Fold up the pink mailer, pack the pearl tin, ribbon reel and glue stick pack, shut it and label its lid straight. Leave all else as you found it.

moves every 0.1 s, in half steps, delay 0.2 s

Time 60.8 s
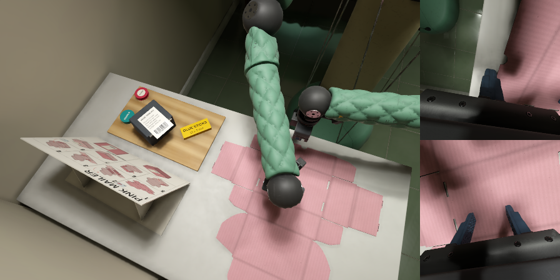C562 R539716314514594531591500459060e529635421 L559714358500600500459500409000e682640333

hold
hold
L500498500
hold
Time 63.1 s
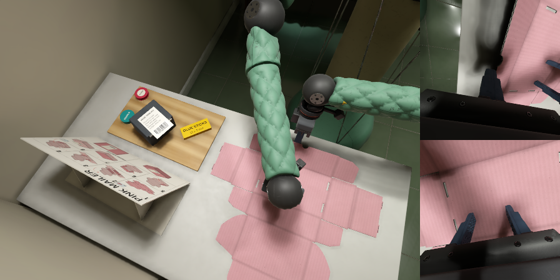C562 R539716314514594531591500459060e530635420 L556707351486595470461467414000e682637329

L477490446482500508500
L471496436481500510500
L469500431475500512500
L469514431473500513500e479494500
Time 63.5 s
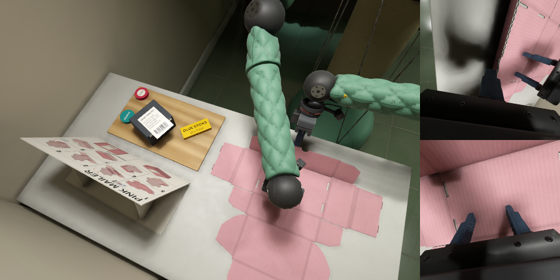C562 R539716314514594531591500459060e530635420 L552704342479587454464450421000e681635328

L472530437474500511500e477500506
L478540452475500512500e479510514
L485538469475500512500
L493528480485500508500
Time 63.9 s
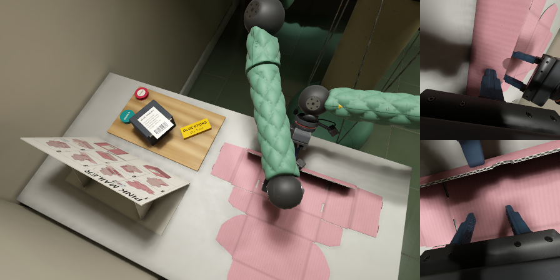C562 R539716314514594531591500459060e529635420 L546709328473574439469433432000e678635329

L497522489499500502500
L507502499514494499500
L520482513527486501500
L531468523531484501500
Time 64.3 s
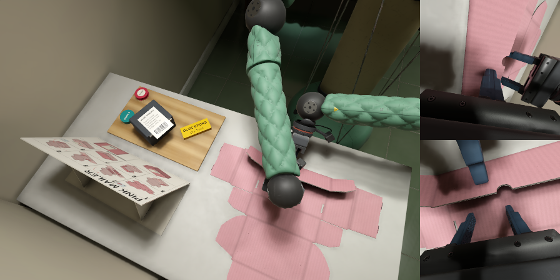C562 R539716314514594530591500459060e530634420 L545710326469568433473427438000e678636330

L538460530531484501500
L543470530531484505500
L548486528532484508500e551506498
L554498527531484510500e559508500
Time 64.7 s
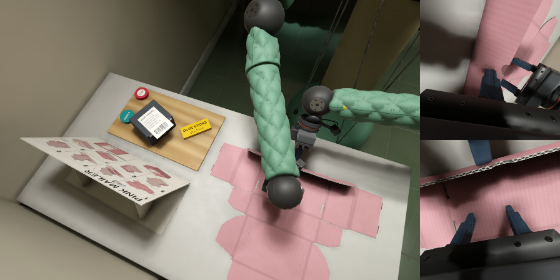C562 R539716314514594531591500459060e530635420 L551704331475581447482443420000e686637329

L556502526529484509500
L554504522529486509500
L554508513531486510500
L555512495532488508500
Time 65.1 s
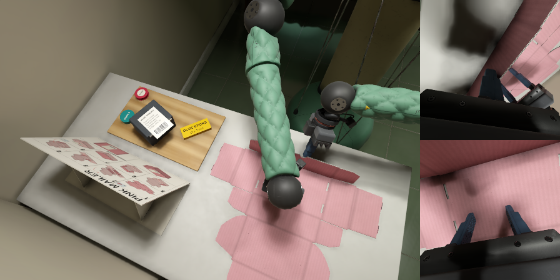C562 R539716314514594531591500459060e529635420 L563704337474590464495462408000e701639330

L557514483531490505500
L557516474532490504500
L557516470534490505500
L557516470533490506500e560482494
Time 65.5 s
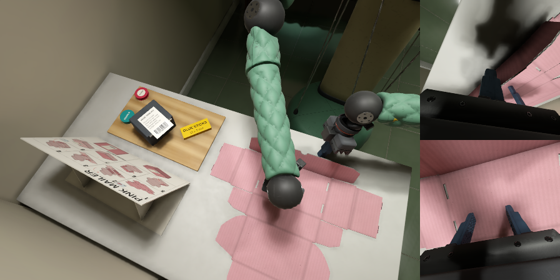C562 R539716314514594531591500459060e529635420 L575707335472595484506485401000e717639331

Re510496485 L556516469531490505500
L556516467533490506500
L554514468531490505500
L530504462524482502500
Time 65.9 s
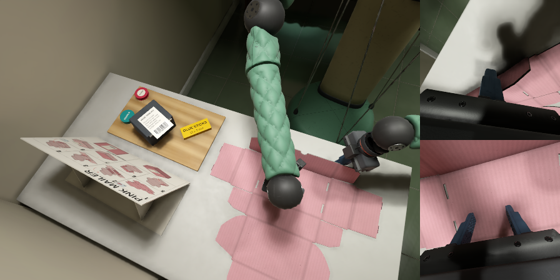C562 R539716314514594531591500459060e529634420 L588711328468594505514510401000e731635330

L500492454515472497500
L476486451513468493500
L461486454511468492500
L449486468510468494500
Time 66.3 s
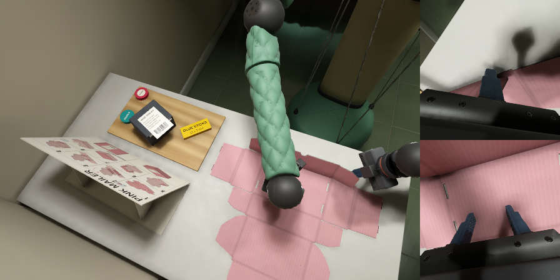C562 R539716314514594531591500459060e529634420 L593711318465592516530527408000e732634330

L443488483512466495500
L439492504512466495500
L440496518512466495500
L450498530513464493500e446522512
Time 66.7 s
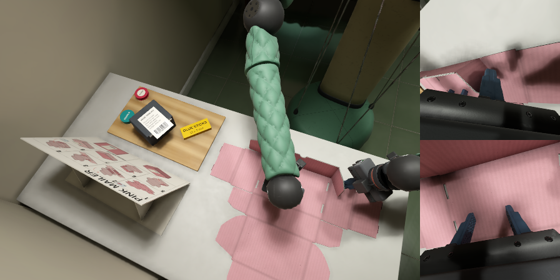C562 R539716314514594531591500459060e529634420 L582709312466593516553533422000e721638330

L463502539513464493500
L474504548512464495500
L487506550510468494500
L494504533506480497500
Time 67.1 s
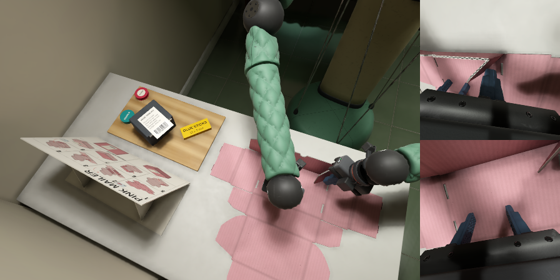C562 R539716314514594531591500459060e529634420 L572709318466593516573537442000e714643334

L498500512
hold
L499498493500500500500
L492500459501494494500
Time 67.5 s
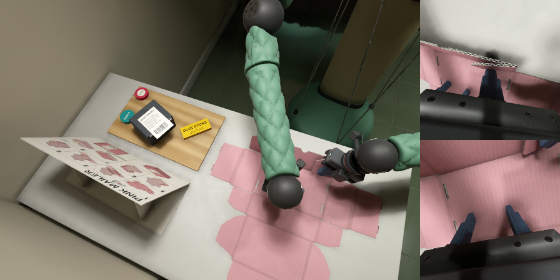C562 R539716314514594531591500459060e529634420 L570710324466593515580537453000e713645336

L488500425499488488500
L497498408495488484500
L514498407493490480500
L533498413491496479500e470464468
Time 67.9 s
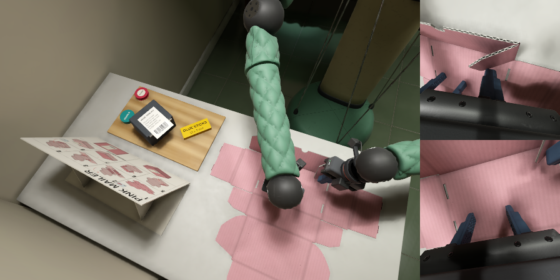C562 R539716314514594531591500459060e529634420 L569711312470595513585532458000e707642333

L545498413490498476500
L546502411489500478500
L539510414491500479500
L530520414490500481500
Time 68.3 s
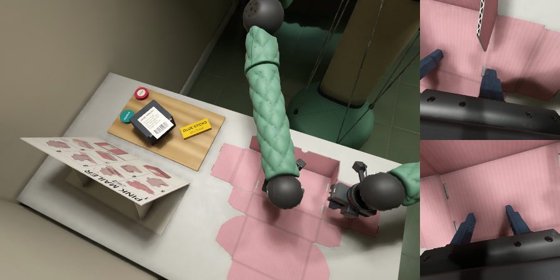C562 R539716314514594531591500459060e529634420 L577711292486599506590515460000e703635326

L519524419491500484500
L509516453494500490500
L502504488
hold
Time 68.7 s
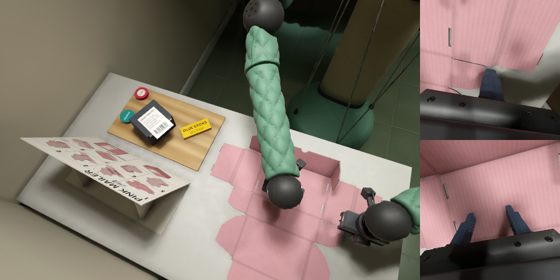C562 R539716314514594531591500459060e529634420 L583716274499600500591501459000e696631323

L501496503500500500500
L499498502
L495506497
L489512494
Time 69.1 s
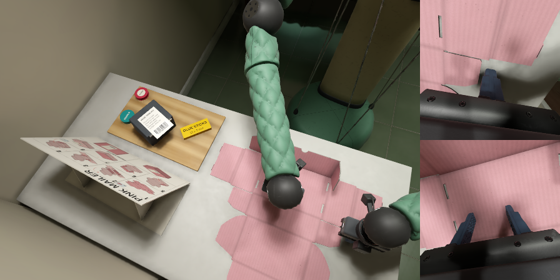C562 R539716314514594531591500459060e529634420 L583716273500600500591500459000e696631323

L485506499
L481502506
L483496507
L489488508
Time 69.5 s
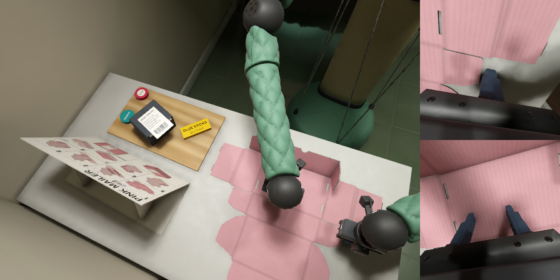C562 R539716314514594531591500459060e529634420 L582718272500600500591500459000e693631324

L495478504502498505500e497492494
L493470505505500512500
L490466506509500521500
L486468509513500530500
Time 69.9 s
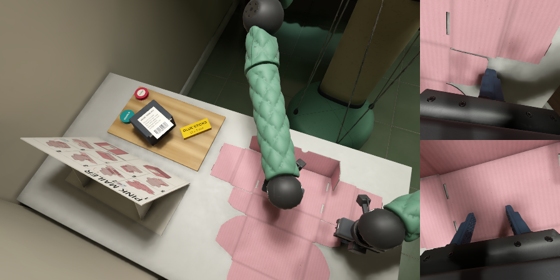C562 R539716314514594531591500459060e529634420 L580715273497600501591503460000e695630323

L484472509515500535500
L480474512515500535500
L475478512514500533500
L471484516514500533500
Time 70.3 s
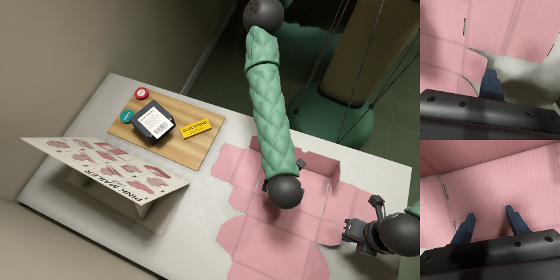C562 R539716314514594531591500459060e529634420 L577709274476596511588527461000e703633325

L463490519511500526500
L457492520507500517500
L447494526504500509500
L441500530
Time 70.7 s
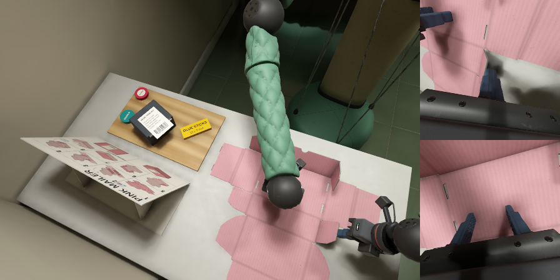C562 R539716314514594531591500459060e529634420 L570706277456588519580548464000e703638329

L440514531e433504507
L445528527
L459538521
L474538515
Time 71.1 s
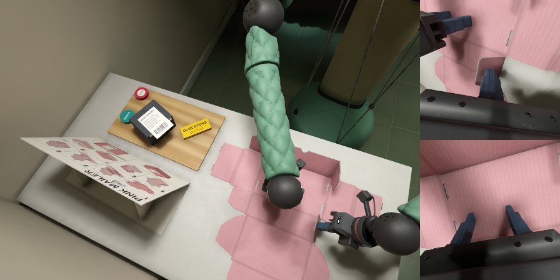C562 R539716314514594531591500459060e529634420 L558708283454586521579550465000e692640331

L489524508
hold
hold
L501500507496500498500
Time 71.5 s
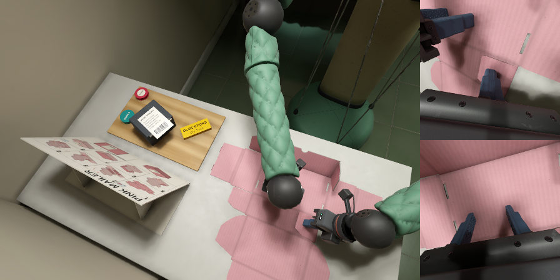C562 R539716314514594531591500459060e529634420 L553715285454586521579550465000e688641333

L515486531485498494500
L530472557472498489540
L540468551466498486540
L540478535467496485540
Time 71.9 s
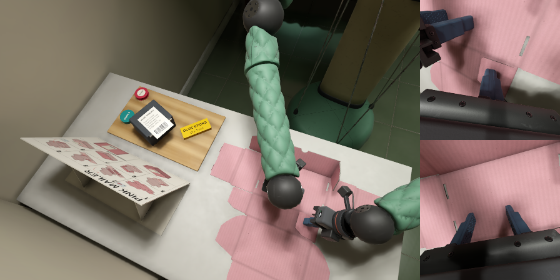C562 R539716314514594531591500459060e529634420 L555713289457589513581545462000e696642332

L538488518467494485540
L538496509467494485529
L540498515467492485500
L543500530466492486500e518504505
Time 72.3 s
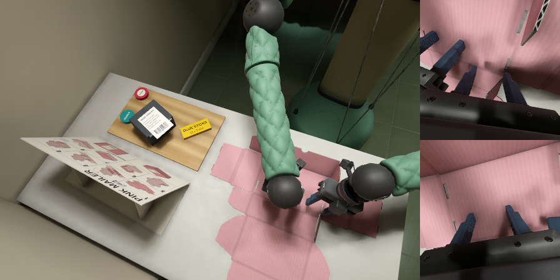C562 R539716314514594531591500459060e529634420 L564709296467594488586524455070e705641332

L547504552465492488500e522512514
L547508569467490489500e519524524
L530520555480494494500
L509532525495498497500
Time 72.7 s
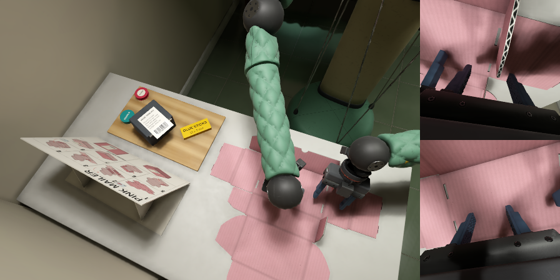C562 R539716314514594531591500459060e529634420 L574710304478590463590504458070e711644335

L493524492
L485514474
L484510466
L485512469
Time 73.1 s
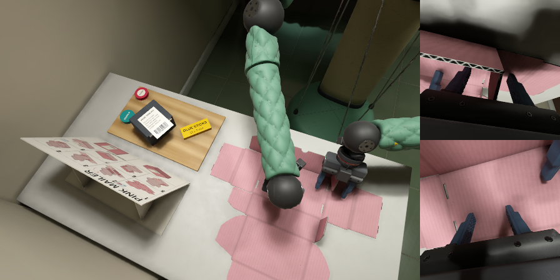C562 R539716314514594531591500459060e529634420 L575714307481588457591500459070e710646337

L489520478497500501500
L495526488e481502501
L499524497
hold
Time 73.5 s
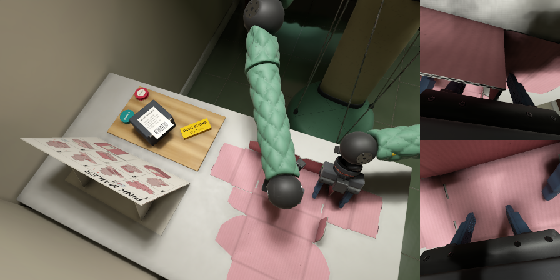C562 R539716314514594531591500459060e529634420 L573716301481589458591500459070e707645336

hold
R483480518489500503460
R465446531477500508460
R452426547472500505460
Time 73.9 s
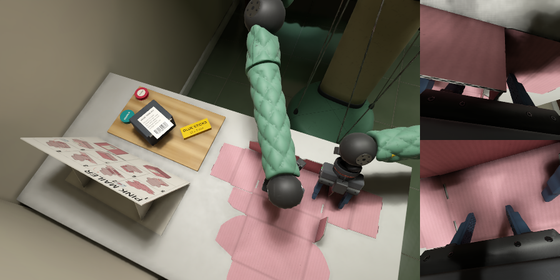C562 R539716314513595530591500459060e526635424 L572716301481589459591500459070e706645335

R455430562473500499460
R456438569474502493478
R459446571478502490500
R461450577479502489500
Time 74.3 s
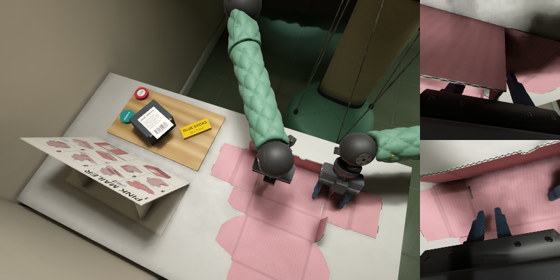C562 R529702325511599510591494459020e510636448 L572716301481589459591500459070e707645335

R470456581478502486500e455494617
R489474587480502482500
R506492594484502480500
R518528576489500478500
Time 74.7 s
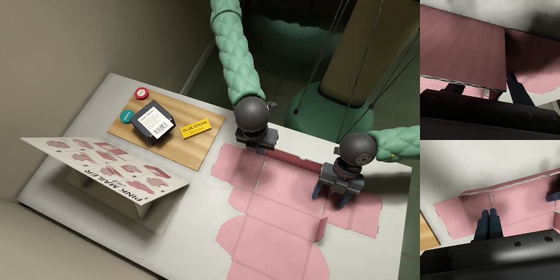C562 R521692342520598493589479460000e500635475 L572716301481589459591500459070e707644335

R521560550492500482500
R518584512497500489500
R509588482
R488556464500500500500
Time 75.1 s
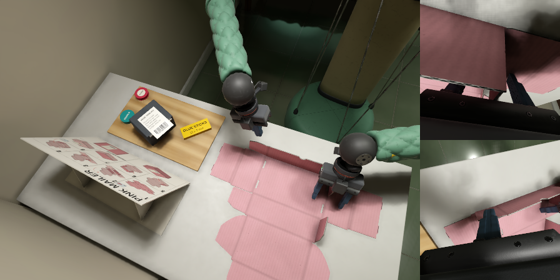C562 R525701356533593485585463462000e502640489 L572716301481589459591500459070e707644335

R469518456
R469498447
R486496442
R508496439
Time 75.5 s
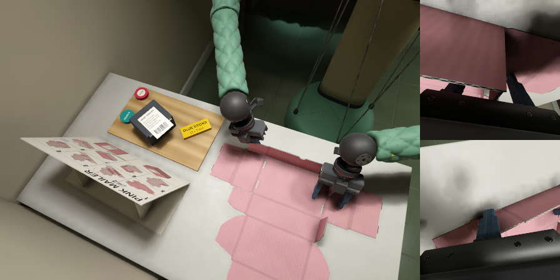C562 R521711347534593485584462462000e506642479 L572716301481589459591500459070e706644335

R528496440
R541498449
R547498468
R551498485
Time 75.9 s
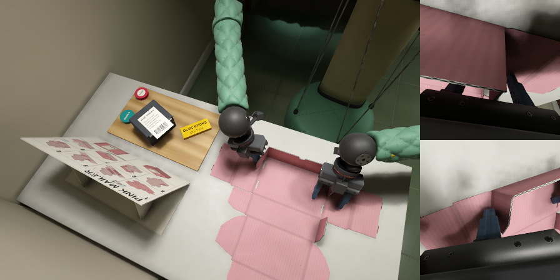C562 R524711334534593485585463462000e510644467 L572716301481589459591500459070e706644335

R556496498e512508491
R551498514
R545498522
R527498517
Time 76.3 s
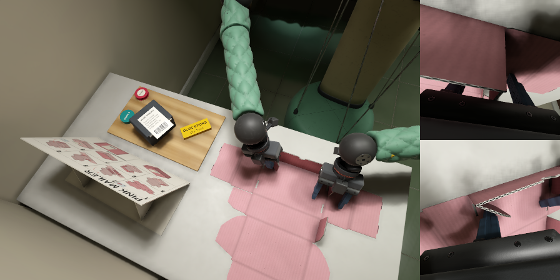C562 R535711332534593485585463462000e512645466 L572716301481589459591500459070e706644335

R509498505
hold
R497498496
R475498471502500505500
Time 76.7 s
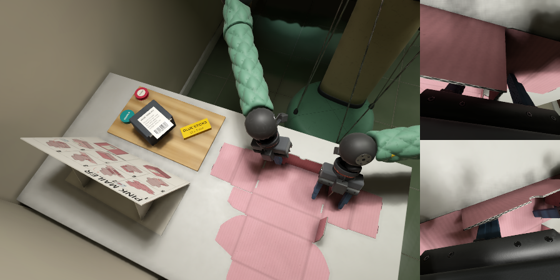C562 R539711334534593485585463462000e512646468 L572716301481589458591500459070e706644335

R451496444505500512500
R431494442508500515500
R417496455508500518500
R410498470509500521500
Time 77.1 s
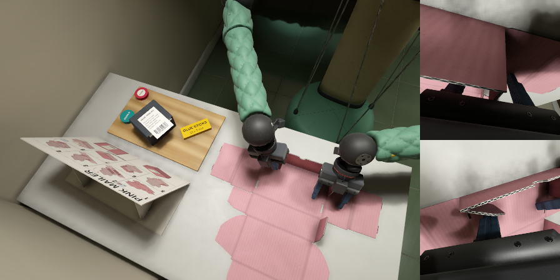C562 R532710326529595487586468461000e512643457 L572716301481589459591500459070e706644335

R407498479510500524500
R405502478510500524500
R410510474509500521500
R416520466507500520500
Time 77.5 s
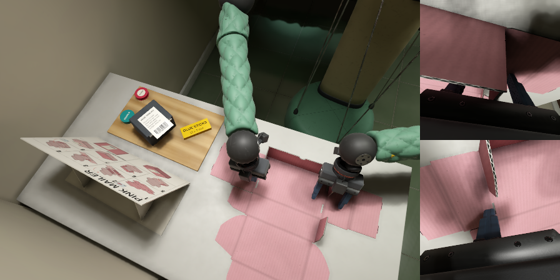C562 R512711319514599494590485459000e510635446 L572716301481589459591500459070e706644335

R427524463507500517500e522466417
R458516477503500511500
R486504492
hold
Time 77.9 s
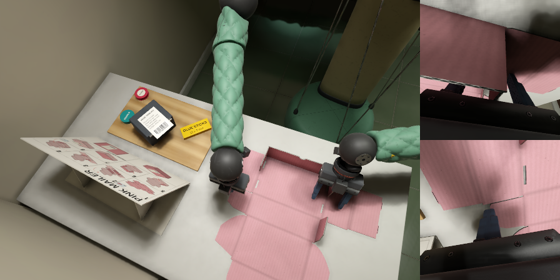C562 R495715312501600500591499459000e512629433 L572716301481589459591500459070e706644335

hold
hold
R502498501
R503498499
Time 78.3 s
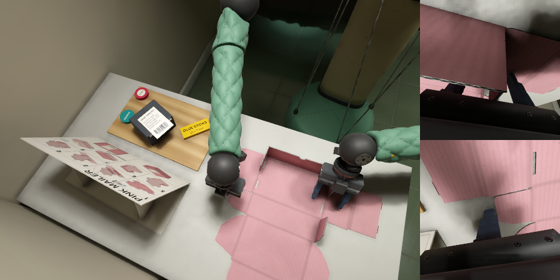C562 R494716312500600500591500459000e512629434 L572716301481589458591500459070e707644335

R501500498
hold
R502498501
hold
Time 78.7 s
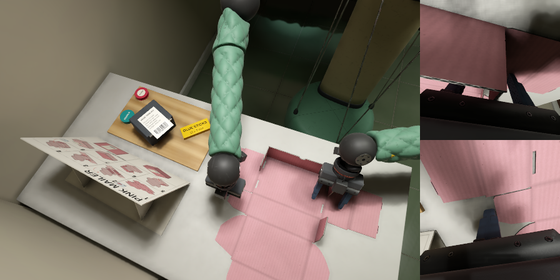C562 R494716311500600500591500459000e513629433 L572716301481589459591500459070e707644335

hold
R502506501
R504512500
R513508498
R517500493
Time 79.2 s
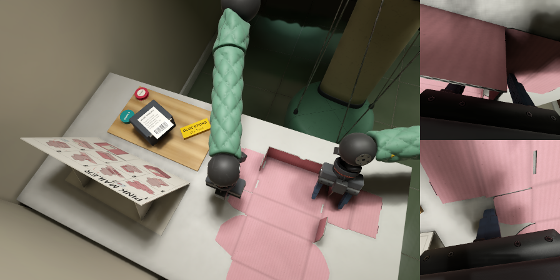C562 R494718311500600500591500459000e514630433 L572716301481589459591500459070e707644335

R517494493500500500500
R514486494
R516476495497500494500
R516470495494500486500
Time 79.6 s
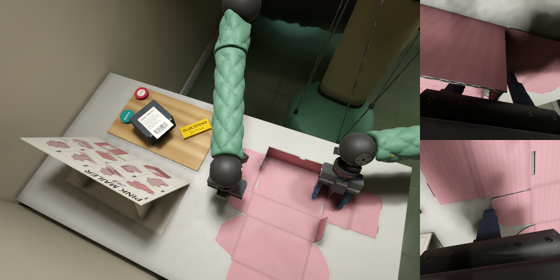C562 R495717311499600500591501459000e514630432 L572716301481589458591500459070e707644335

R519470494490498476500
R522470494485498469500
R527474492483500464500
R528478490483500464500
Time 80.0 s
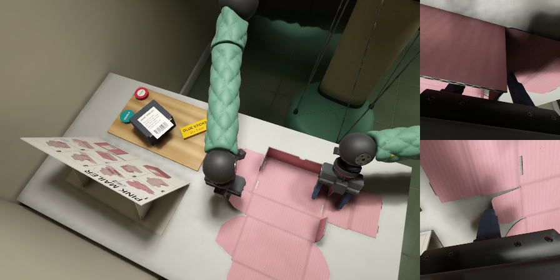C562 R497710310514599494590485459000e512630436 L572716301481589458591500459070e707644335

R531482489485500465500
R536488488486500467500
R545494483487498473500
R553500478492498482500e525508475
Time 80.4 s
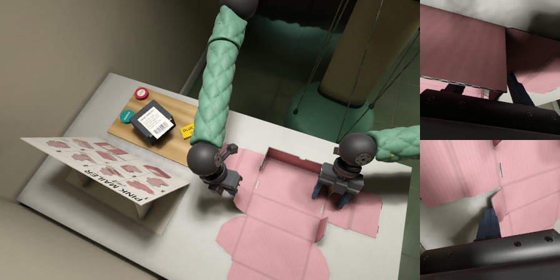C562 R501705308538591482583458462000e513633438 L572716301481589458591500459070e707644335

R554494475e521502473
R563498472e526504469
R564514473e535508464
R555526478e539506462
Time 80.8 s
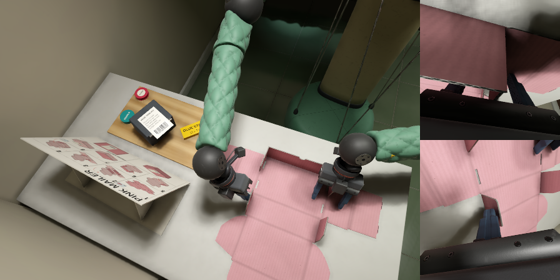C562 R514706302545587480579450465000e517636435 L572716301481589458591500459070e707645335

R543536483e537504461
R527540487
R514524496
R504506500
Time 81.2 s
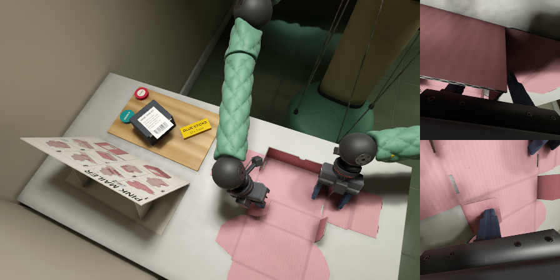C562 R523714298545587480579450465000e524638431 L572716301481589458591500459070e706645335

hold
R499496502502500501500
R486468504507500513500
R472436505514500524517
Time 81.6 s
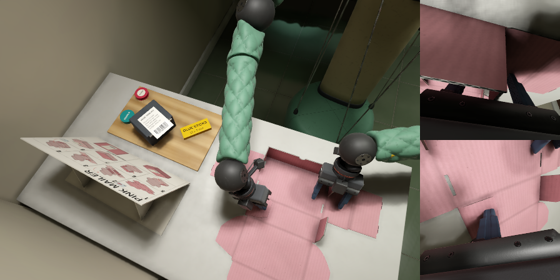C562 R523714298545587480580451464000e524638430 L572716301481589458591500459070e706645335

R465424502519500528500
R466432495520500531500
R463448493520498531500
R462464495517498527500
